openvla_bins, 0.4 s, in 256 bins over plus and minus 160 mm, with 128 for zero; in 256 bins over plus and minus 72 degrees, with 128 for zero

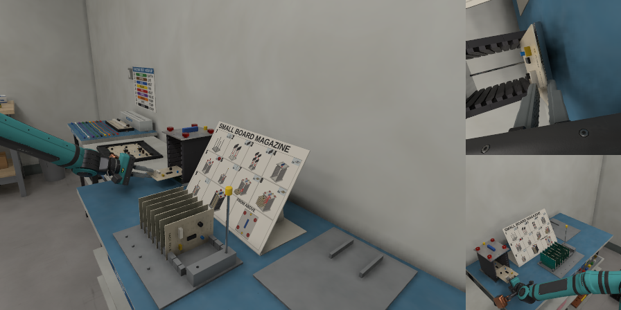R -332 72 1044, 79 20 57, -30 95 8, 13. Base. Camera 463, 4 -95 -32

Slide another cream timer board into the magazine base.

153 123 150 127 127 130 29 128 128 128
